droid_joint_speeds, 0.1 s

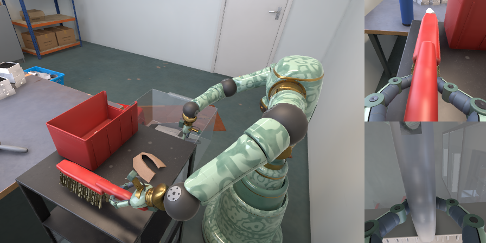R joints 70 -8 -85 67 59 -86 -15, 386 136 80, 5 0 -100, 0 100 0, 15, tips 0 -15 94, 0 11 95. L joints 6 113 -52 65 -137 -44 -18, 357 614 298, 90 0 -44, 0 -100 -1, 15, tips 0 12 94, 0 -13 95. Torso joints 298. Camera 126 835 720, 31 -75 -58, -90 -42 8

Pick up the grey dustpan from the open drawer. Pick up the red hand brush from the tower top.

[0.40, 0.18, 0.02, 0.74, -0.20, -0.28, 0.47, 1.00, 0.000, 0.000, 0.000, 0.000, 0.000, 0.000, 0.70, 0.29, -0.91, 0.48, 0.40, -0.19, -0.47, 1.00, 0.000, 0.000, 0.000, 0.000, 0.000, 0.000, 0.000]
